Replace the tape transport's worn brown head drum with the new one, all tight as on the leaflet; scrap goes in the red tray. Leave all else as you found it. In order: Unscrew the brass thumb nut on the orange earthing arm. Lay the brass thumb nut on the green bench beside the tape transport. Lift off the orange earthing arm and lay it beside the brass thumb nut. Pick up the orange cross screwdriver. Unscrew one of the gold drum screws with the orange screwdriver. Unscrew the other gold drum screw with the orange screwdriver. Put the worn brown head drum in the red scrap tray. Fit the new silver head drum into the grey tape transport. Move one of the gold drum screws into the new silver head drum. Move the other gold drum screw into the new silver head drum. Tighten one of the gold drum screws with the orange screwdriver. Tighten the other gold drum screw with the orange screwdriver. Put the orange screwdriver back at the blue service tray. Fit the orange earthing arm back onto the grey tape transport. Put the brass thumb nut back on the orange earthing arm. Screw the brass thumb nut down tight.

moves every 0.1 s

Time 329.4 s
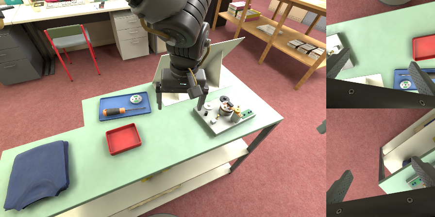C550 R625595308500600500400500504110e641501253 L511592328500600500400500503110e461488301

hold
R492500504
R481500509
R469499515
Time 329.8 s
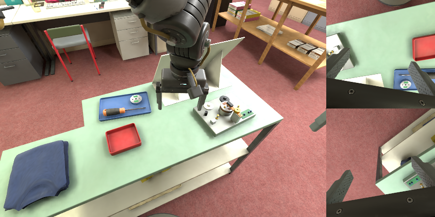C550 R620595311500600500400500504110e639499256 L511592328500600500400500503110e460488301

R459499520
R452500523
R450500525e475495538
R448500525e481508540
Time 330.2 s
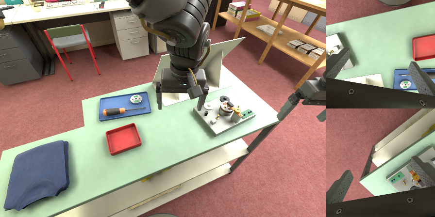C550 R599595321501600500400501504110e629495271 L511592328500600500400500503110e461488301

R448500525e484516540
R452500524e479512537
R456500522e477510533
R462499518e478506527
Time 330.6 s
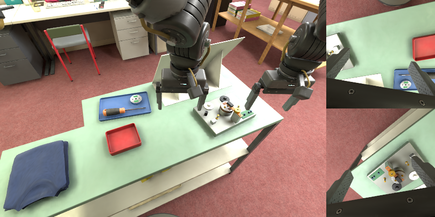C550 R579595331500600500400500504110e619500288 L511592328500600500400500503110e461488301

R469499514e480505521
R480500510e487504514
R492501504e496503505
hold
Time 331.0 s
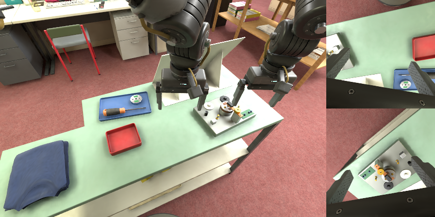C550 R572595335500600500400500504110e613502294 L511592328500600500400500503110e461488301

hold
hold
R500499500
L499499500
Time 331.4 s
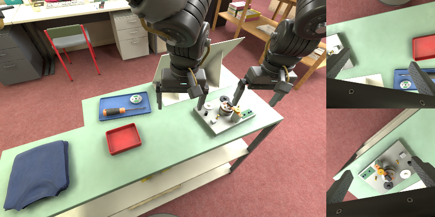C550 R572595335500600500400500504110e613502294 L511592328500600500400500503110e461488301

R500494500e500494500 L500494500e500494500
R500486500e500486500 L500486500e500485500
R500479500e500480500 L500479499e500480500
R500477499e500479500 L499478499e499479500
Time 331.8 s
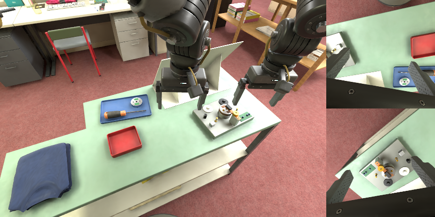C550 R572594335500600500400500504110e613503294 L511591328500600500400500503110e461489301

R500480499e500481500 L499481500e500480501
R500488500e500486501 L500487500e501486501
hold
hold
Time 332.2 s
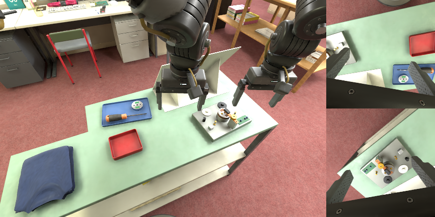C550 R572595335500600500400500504110e613502294 L511592328500600500400500503110e461488301

hold
hold
hold
hold
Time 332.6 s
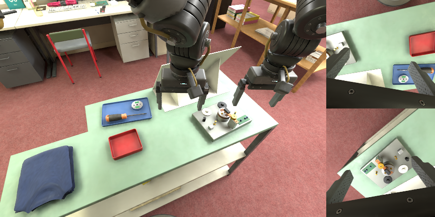C550 R572595335500600500400500504110e613502294 L511592328500600500400500503110e461488301

R502498500
R506497500501499500500
R509495499
R512494498501498500500e506493490
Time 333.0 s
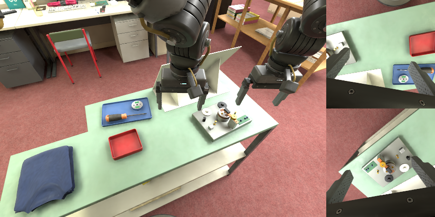C550 R575593334500600501400500502110e615501292 L511592328500600500400500503110e461488301

R515492498501497501500e507490486
R517491498502497501500e509491484
R520490497502497501500e511491481
R523489496502497501500e512491479 L500500500
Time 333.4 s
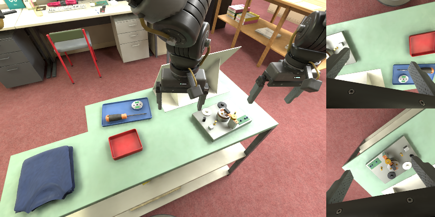C550 R583590333498600504400498498110e619497285 L511592328500600500400500503110e461488301

R525487495503496502500e514491475
R526487493503495502500e516491472
R526488490503495503500e516493470
R526489489504494504500e517494467
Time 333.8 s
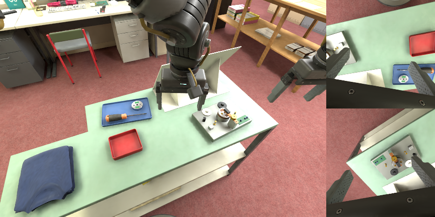C550 R594584330493599508401494490110e626494273 L511592328500600500400500503110e461488301

R525489487504493505500e518496465
R524490486505493505500e519499463
R523492484506492506500e519503461
R520494483506490507500e520507460
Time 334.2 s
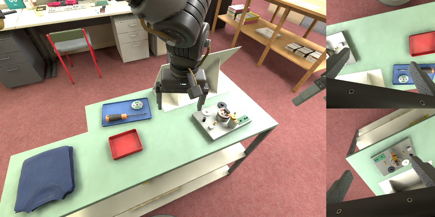C550 R605580323483597515404486477110e634494257 L511592328500600500400500503110e461488301

R516496483507489508500e520511461
R512499483508488509500e519514462
R508501484509488510500e519519463
R505503486511487510500e519524464
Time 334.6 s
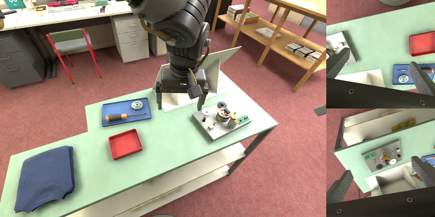C550 R610580316465591523412478457110e643500239 L511592328500600500400500503110e461488301

R503506489512487510500e519530468
R502510493513489511500e520538473
R500515498514490511500e520546478
R497519503514490511500e518551487
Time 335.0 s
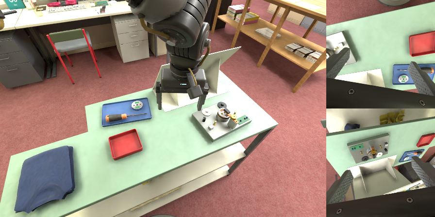C550 R610585314447578533426476438110e652517227 L511592328500600500400500503110e461488301

R491521508514489511500e516554494
R483521512514488510500e513555503
R474521515514487508500e509554513
R467519518515486507500e505549521
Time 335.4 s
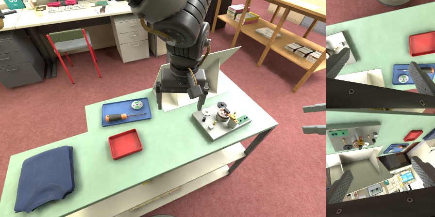C550 R601595320430561536443481420110e657541228 L511592328500600500400500503110e460488301

R462518519515484506500
R458519519515482503500e498541535
R457522518514481500500e494534542
R456523517514479496500e490526548
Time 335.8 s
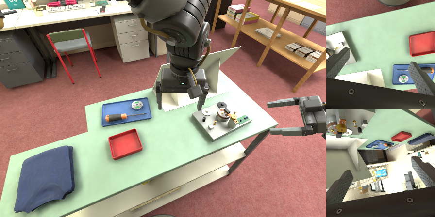C550 R583604328418551527469500405110e656559244 L511592328500600500400500503110e460488301

R455525514515478493500e487519550
R455524511515477491500e483514552
R458522509515476490500e481504552
R462519507515475489500e478497553
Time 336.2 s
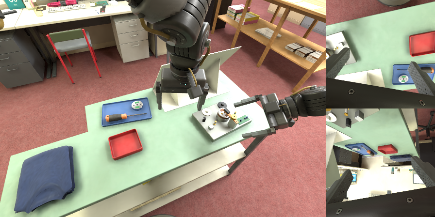C550 R564614333419558509507524403110e649565267 L511592328500600500400500503110e461488301

R468516507515474487500e476489549
R473514506515474486500e474483548
R480512506515475485500e474480542
R487509506514475484500e472473540
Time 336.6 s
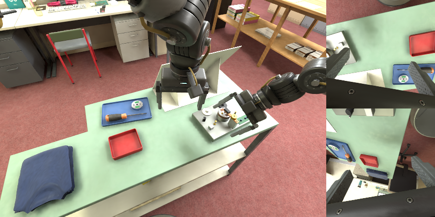C550 R553620335433574494549538422110e638558287 L511591328500600500400500503110e461488300

R494507507513476484500e473470536
R499504509513478484500e472469528
R504503510512478483500e472468526
R509499512511479483500e473468522
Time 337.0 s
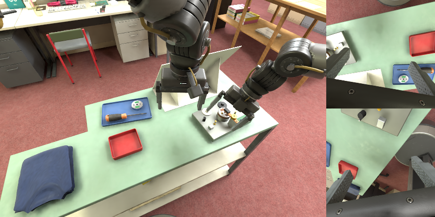C550 R554622340456589490581534452110e626545301 L511592328500600500400500503110e461488301

R512496513510482484500e474467517
R514494512508484485500e476469513
R515492512507485486500e478471510
R515491512507486487500e480474507
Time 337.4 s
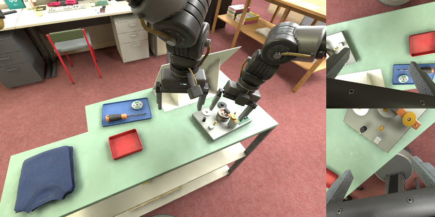C550 R560619345479598493596519478110e616532307 L511592328500600500400500503110e461488301

R516490512506488487500e482476505
R515489510505491489500e484478503
R512490508504492491500
R510492507502494493500
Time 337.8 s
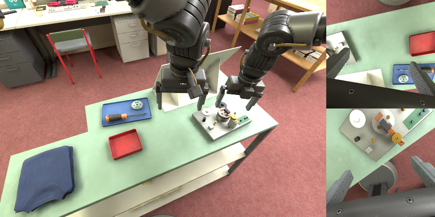C550 R566615350495600498600505493110e609522308 L511592328500600500400500503110e461488301

R508493506502496494500
R505495504502497496500
R503497501
hold
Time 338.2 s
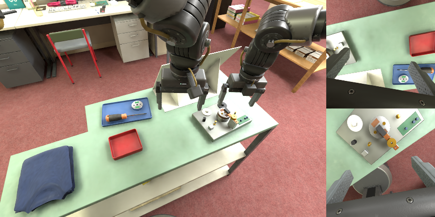C550 R568613351500600500600500496110e607520308 L511592328500600500400500503110e461488301

hold
hold
hold
R499500500 B500500497
B500500490
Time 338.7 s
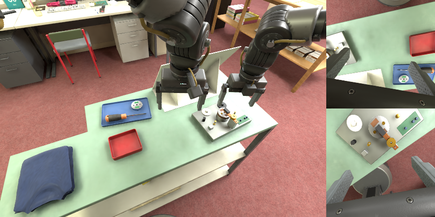C550 R568613351500600500600500496110e607520309 L511592328500600500400500503110e461488301

B500500482
B500500474
R502500499 B500500466
B500500459
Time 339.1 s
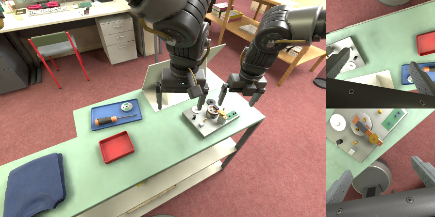C550 R568613351500600500600500496110e605520310 L511592328500600500400500503110e459488300

L501500499 B500500452
B500500445
R501500499 B500500439
B500500435
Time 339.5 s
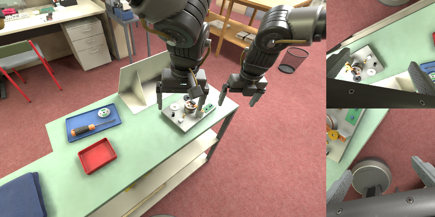C550 R569613351499600500600501496110e605520311 L511592328500600500400500503110e459488300

B500500431
R500499500500500499500 B500500426
B500500423
R500500499500500500500 L501499500 B500500420
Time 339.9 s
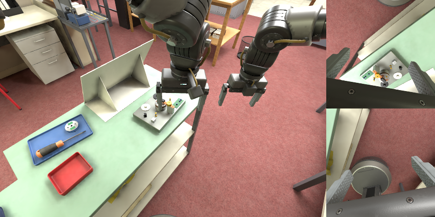C550 R569613351500600500600500496110e604520312 L511592328500600500400500503110e458488299

B500500418
L501500499 B500500419
B500500418
B500500419
